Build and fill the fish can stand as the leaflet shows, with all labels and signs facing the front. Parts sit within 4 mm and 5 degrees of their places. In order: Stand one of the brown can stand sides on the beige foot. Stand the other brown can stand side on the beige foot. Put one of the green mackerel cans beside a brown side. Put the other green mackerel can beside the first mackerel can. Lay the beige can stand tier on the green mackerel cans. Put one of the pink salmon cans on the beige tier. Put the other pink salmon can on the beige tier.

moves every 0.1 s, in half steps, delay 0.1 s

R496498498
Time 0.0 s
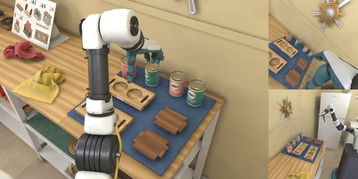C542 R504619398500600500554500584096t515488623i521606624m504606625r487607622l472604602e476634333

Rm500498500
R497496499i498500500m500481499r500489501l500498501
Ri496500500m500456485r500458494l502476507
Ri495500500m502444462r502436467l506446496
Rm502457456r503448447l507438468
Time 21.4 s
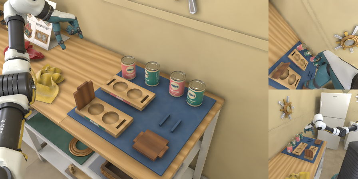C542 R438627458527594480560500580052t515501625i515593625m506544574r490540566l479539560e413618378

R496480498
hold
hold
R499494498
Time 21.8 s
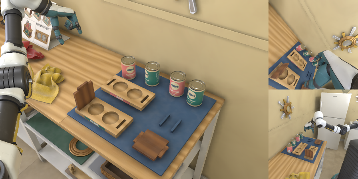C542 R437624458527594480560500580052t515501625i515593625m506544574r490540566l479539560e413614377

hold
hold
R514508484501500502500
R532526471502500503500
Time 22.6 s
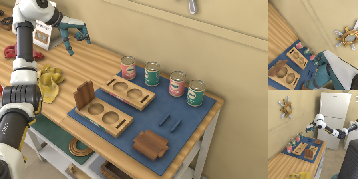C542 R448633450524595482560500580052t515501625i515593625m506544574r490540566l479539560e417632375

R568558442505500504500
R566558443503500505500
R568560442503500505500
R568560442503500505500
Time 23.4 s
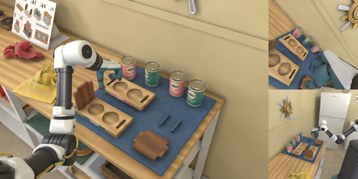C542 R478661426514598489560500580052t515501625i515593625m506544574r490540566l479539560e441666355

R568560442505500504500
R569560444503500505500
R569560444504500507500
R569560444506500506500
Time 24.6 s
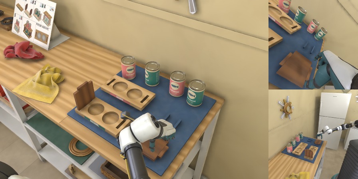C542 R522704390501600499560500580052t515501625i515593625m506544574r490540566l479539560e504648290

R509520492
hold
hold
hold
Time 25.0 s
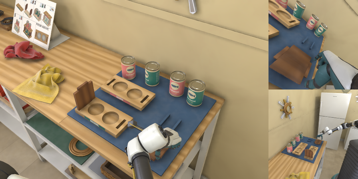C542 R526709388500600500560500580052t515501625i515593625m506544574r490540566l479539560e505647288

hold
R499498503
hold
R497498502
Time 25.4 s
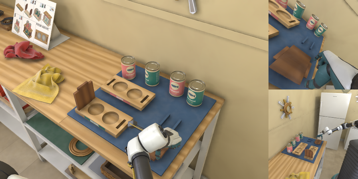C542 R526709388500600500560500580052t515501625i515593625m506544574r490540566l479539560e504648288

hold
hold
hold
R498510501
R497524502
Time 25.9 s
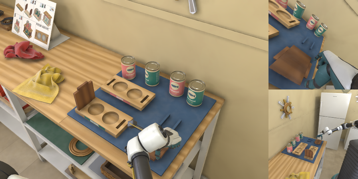C542 R526709388500600500560500580052t515501625i515593625m506544574r490540566l479539560e504649288

R495526503
R493520504
R495510503
hold
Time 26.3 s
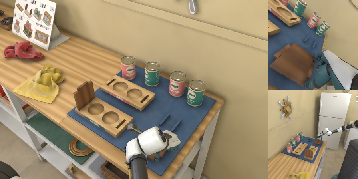C542 R525715389500600500560500580052t515501625i515593625m506544574r490540566l479539560e499657289

hold
hold
Rt500504500i500494500
hold
Rt500504500i500494500
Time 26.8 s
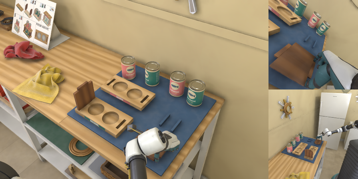C542 R525715389500600500560500580049t515503625i515590625m506544574r490540566l479539560e498658289

Rt500504500i500494500
Rt500504500i500494500
Rt500504500i500494500
Rt500504500i500494500
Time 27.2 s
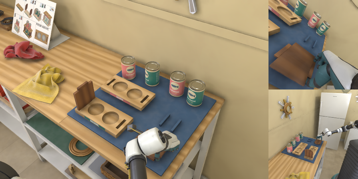C542 R525715389500600500560500580040t515507625i515583625m506544574r490540566l479539560e498658289

Ri500495500
Ri500497500l500500499
Rt500507500i501493500m500500498r500501498l500501498
Rt500512499i501489499m500500497r500500497l501500497
Rm500500497r500500497l501500497
R497494499t501513499i501488499m500500497r500500497l501500497
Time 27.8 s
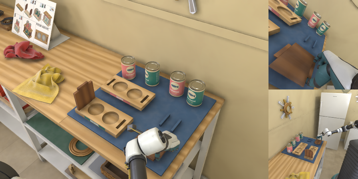C542 R525715389500600500560500580037t515509624i515580625m506544572r490540564l479539558e498658289

R497486502m500500497r500500497
R491474505m500500497r500500497l500500498
R488460507m500500497r500500497l500500498
R485446509
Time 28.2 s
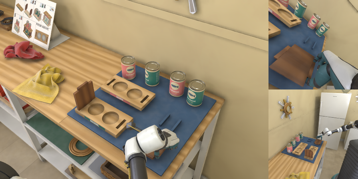C542 R524712389500600500560500580037t515510624i515580625m506544569r490540560l479539555e499656289

R477434516i501487498m500500497r500501497l500501498
R470428521
R465426526m500500497l500501498
R460428530
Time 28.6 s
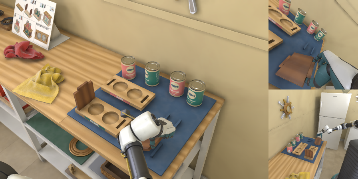C542 R519698393500600500560500580037t515510624i515579625m506544565r490540557l479540552e504648291

R455428534499500498500m500501498r500501499l500501499
R452434537497500495500
R446440542495500491500
R442450547491500489500r499502499
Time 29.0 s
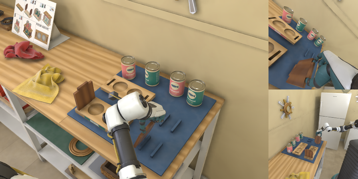C542 R510684400503600498560500580037t515509624i515579625m506545563r490541556l478541551e498658301

R438460552489500486500
R435470554488500484500
R431480559486500481500
R426486562484500477500
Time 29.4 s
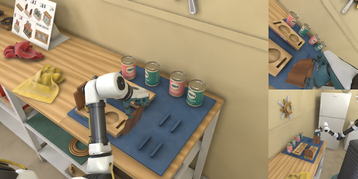C542 R497677411512599491560500580037t515509624i515579625m506545563r490543556l478541551e471674329

R427494557485500479500
R436502549486500481500
R454506535491500485500
R470508523494500490500
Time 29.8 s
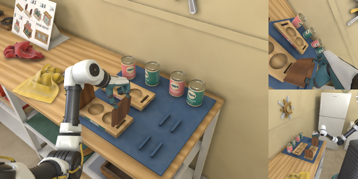C542 R483676423526594479560501580037t515509624i515579625m506545563r490543556l478541551e443673348

R484510512
R491510505
hold
hold
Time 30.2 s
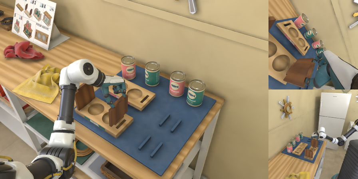C542 R481679426529593477560500580037t515509624i515579625m506545563r490543556l478541551e437672350

hold
hold
R498496497
R497496495t499512499
hold
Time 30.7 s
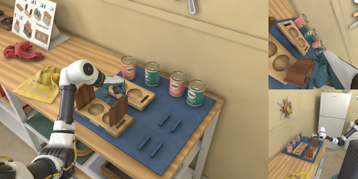C542 R481679426529593478560500580037t515509624i515579625m506545563r490543556l478541551e437672350

hold
hold
R501498497
R502498496
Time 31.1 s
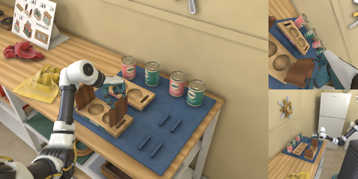C542 R481679426529593478560500580038t514509624i515579625m506545563r490543556l478541551e437672350

R504498495
R504500495
R502500496
R501500494
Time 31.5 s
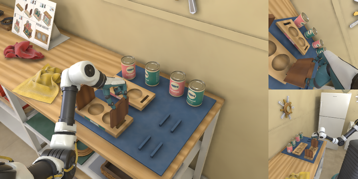C542 R482680425529593478560500580038t514509624i515579625m506545563r490543556l478541551e438672349

hold
R499498498
hold
R497498499
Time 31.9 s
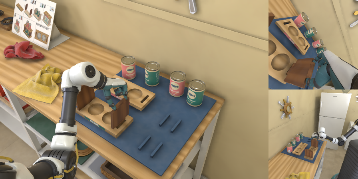C542 R482681425529593478560500580038t514509624i515579625m506545563r490543556l478541551e438673348

hold
hold
hold
R494494499498500497500
R492494502496500493500t501513500
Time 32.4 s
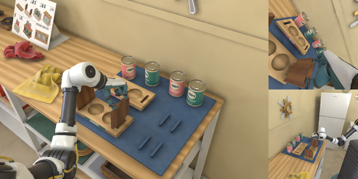C542 R482681425529593478560500580038t514509624i515579625m506545563r490543556l478541551e438673348

R491494505492500491500
R490496504492500491500
R492496502495500491500
R494496501495500491500
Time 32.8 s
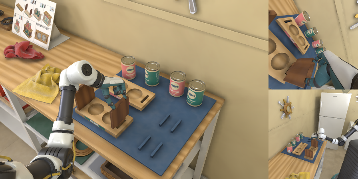C542 R481680426534590473560501580038t515509625i515579625m506545563r490543556l478541551e436672350

hold
R496498498
hold
hold
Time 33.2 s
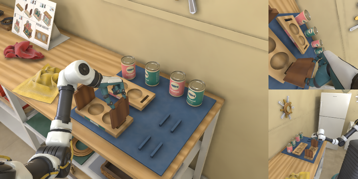C542 R481681426538588471560501580038t515509625i515579625m506545563r490543556l478541551e434671351

R497496499
hold
hold
hold
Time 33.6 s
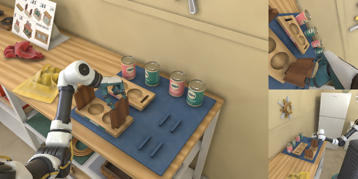C542 R481681426538588471560501580038t515509625i515579625m506545563r490543556l478541551e434671351

R498496497
hold
R498498497
hold
hold
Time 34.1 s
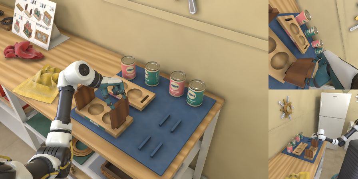C542 R481681426538588471560501580038t515509625i515579625m506545563r490543556l478541551e434671351

R498498497
R498500497
R498502497
R499502498
R499502498
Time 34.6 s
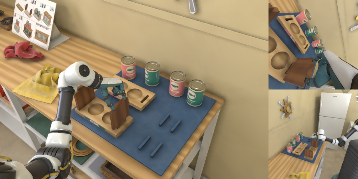C542 R481682426538588471560501580038t515509625i515579625m506545563r490543556l478541551e434672350

R497500499
R496498498
hold
hold
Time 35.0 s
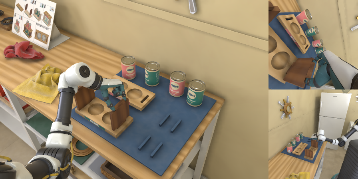C542 R481683426538588471560501580038t515509625i515579625m506545563r490543556l478541551e434672350

R499500498
R499506498
R497508499
R497506499
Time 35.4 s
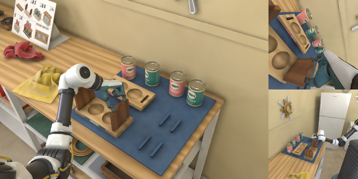C542 R481684426538588471560501580038t515509625i515579625m506545563r490543556l478541551e434672349

R497502499
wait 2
Rt500509499i501491499
Rt500503500i500497500
Rt500499500i500501500
Rt500497500i500503500
Rt500495500i500505500
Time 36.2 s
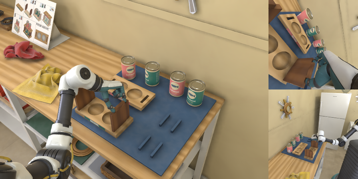C542 R481685426538588471560501580039t515508625i515580625m506545563r490543556l478541551e434673349

Rt500490500i500513500m500499505r500498504l500499502
Rt500494500i500511500m500500506r500499504l501498505
Rt500498500i500507500m500500506r500498507l500499504
Rm500500506
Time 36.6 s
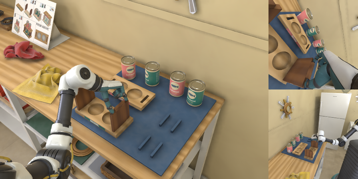C542 R481685426538588471560500580053t515499625i515591625m506544567r490541559l478540553e434673349

Rm500499505r500500504l500500502
R499492498r500500502
R504476495m500500502r500500502
R514462492501504502500r500500502l501500502
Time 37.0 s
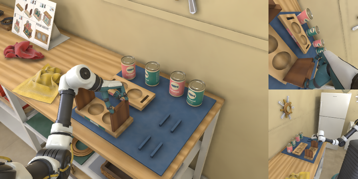C542 R481685426538588471560501580052t515501625i515593625m506543573r490541564l478540557e434672349

R545470477505510504500r500500502
R577486465507516507500
R593496457509520511500l500500501
R595494456509522511500
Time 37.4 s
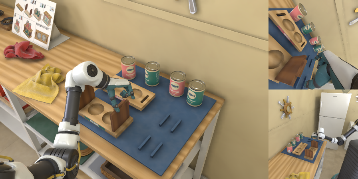C542 R490680422533590471566500576052t515501625i515593625m506544574r490541566l479540559e443672349

R592496455510520508500l500499501
R584494460509518506500
R564494467506516506500
R543492478505512504500
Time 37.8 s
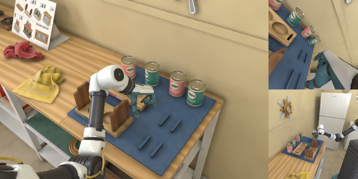C542 R510681413522594473576501565052t515501625i515593625m506544574r490540566l478539560e462671342

R520496487
hold
R499496498502500499500
R497496499
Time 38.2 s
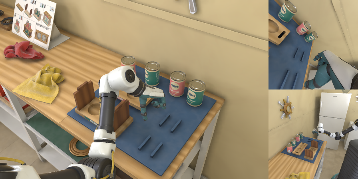C542 R516680410519595474579501561052t515501625i515593625m506544574r490540566l478539560e468670339

hold
hold
B499496505
B497490515
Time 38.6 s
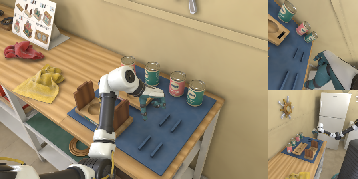C542 R516680410519595475579500561052t515501625i515593625m506544574r490540566l478539560e468670339

B496483526
B495475535
B493469543
B492465551
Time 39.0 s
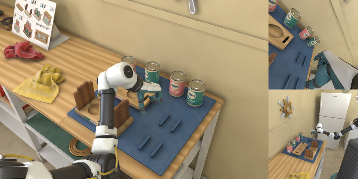C542 R514680419521595476574500567052t515501625i515593625m506544574r490540566l478539560e472670343

B492462556
B492459558
B491458560
B491458561
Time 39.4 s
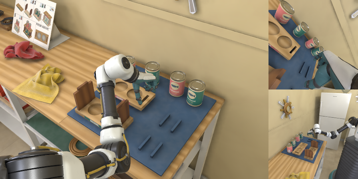C542 R509680435525595480561500579052t515501625i515593625m506544574r490540566l478539560e480670352

B492460558
B492463553
B493468547
B494473540
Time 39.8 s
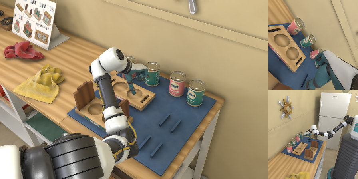C542 R501680450527595485547501588052t515501625i515593625m506544574r490540566l478539560e485670364

B495479531
B496485521
B498492511
hold
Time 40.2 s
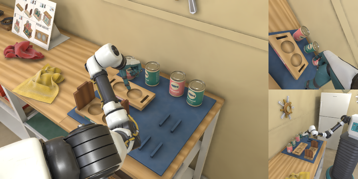C542 R495680457529595487539500592052t515501625i515593625m506544574r490540566l478539560e487670371

hold
hold
hold
hold
